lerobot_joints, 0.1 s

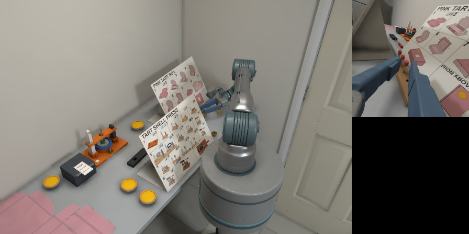R joints 84 79 64 54 98 31, 285 -507 78, 74 63 -23, 65 -76 -1, 24. Torso joints 310. Base. Camera -8 939 1119, 24 -76 -60, -96 -30 0
{"j1.pos": 83.9, "j2.pos": 79.3, "j3.pos": 63.6, "j4.pos": 54.2, "j5.pos": 98.5, "j6.pos": 30.8, "grip.pos": 26, "t1.pos": 309.6, "forward.pos": 0.0, "left.pos": 0.0, "turn_left.pos": 0.0}

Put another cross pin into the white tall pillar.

{"j1.pos": 83.7, "j2.pos": 79.0, "j3.pos": 64.4, "j4.pos": 54.3, "j5.pos": 97.8, "j6.pos": 30.2, "grip.pos": 26, "t1.pos": 309.6, "forward.pos": 0.0, "left.pos": 0.0, "turn_left.pos": 0.0}
